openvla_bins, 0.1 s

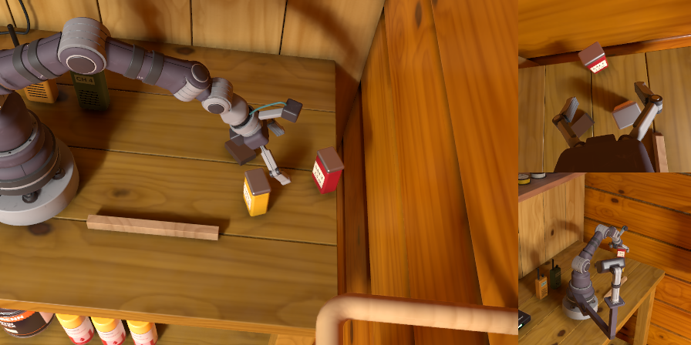R 42 -28 931, 53 43 73, 9 83 -56, 88. Camera 1731, 7 -57 -82

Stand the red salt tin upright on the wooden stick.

131 127 129 127 129 125 244
